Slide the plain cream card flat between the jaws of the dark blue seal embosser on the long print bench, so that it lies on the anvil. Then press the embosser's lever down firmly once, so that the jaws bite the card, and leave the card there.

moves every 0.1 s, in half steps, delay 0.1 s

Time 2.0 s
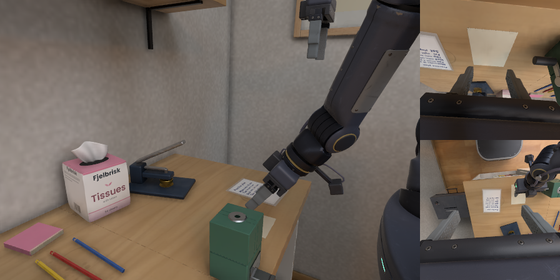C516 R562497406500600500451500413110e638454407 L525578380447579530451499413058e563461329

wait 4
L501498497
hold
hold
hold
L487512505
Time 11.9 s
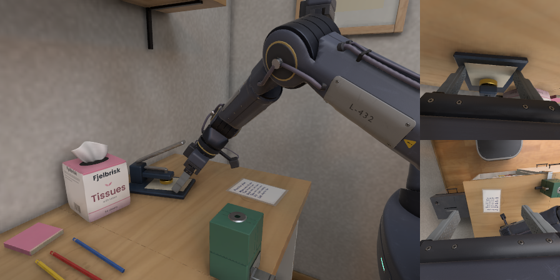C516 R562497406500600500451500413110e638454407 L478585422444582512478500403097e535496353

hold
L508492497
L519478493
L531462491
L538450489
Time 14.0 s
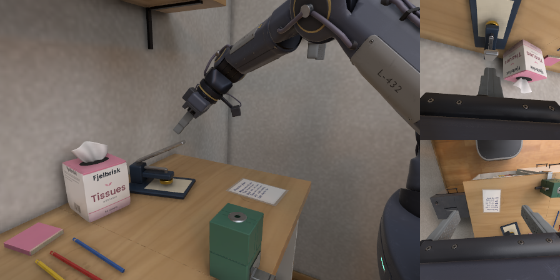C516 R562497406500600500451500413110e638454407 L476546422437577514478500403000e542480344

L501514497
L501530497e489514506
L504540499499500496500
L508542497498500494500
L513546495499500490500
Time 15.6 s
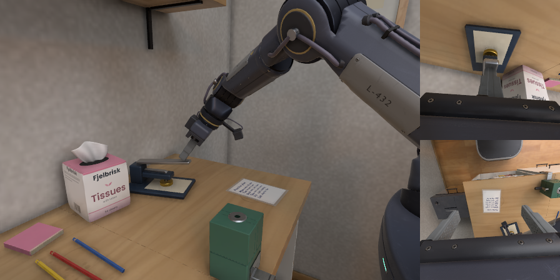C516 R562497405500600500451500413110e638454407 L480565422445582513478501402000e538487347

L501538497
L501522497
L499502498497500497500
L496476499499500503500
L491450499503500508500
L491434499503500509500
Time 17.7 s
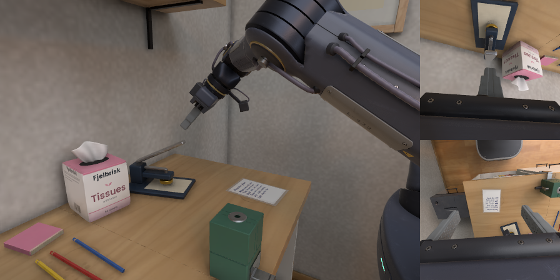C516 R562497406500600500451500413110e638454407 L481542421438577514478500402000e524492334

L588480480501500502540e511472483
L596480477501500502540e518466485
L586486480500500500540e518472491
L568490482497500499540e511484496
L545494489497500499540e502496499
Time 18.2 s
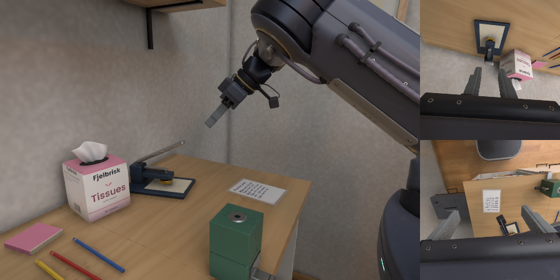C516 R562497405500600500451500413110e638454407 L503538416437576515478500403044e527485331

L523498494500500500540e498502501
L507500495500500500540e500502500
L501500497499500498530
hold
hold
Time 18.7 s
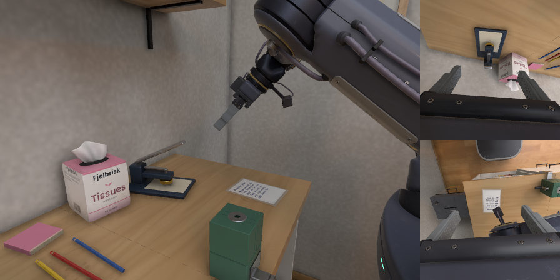C516 R562497406500600500451500413110e638454407 L507538415438577514478500403110e527485331

hold
hold
L502498499
hold
hold
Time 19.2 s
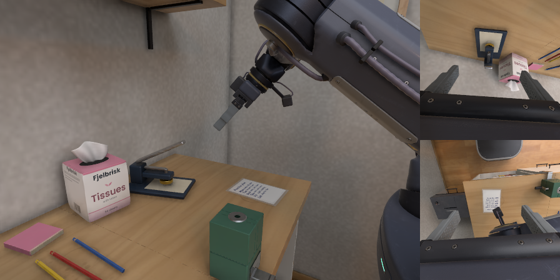C516 R562497406500600500451500413110e638454407 L507538415438577514478500403110e528485331

hold
hold
hold
hold
hold
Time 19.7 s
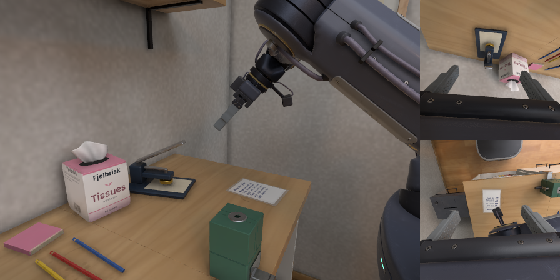C516 R562497406500600500451500413110e638454407 L507538415438577514478500403110e528485331

done
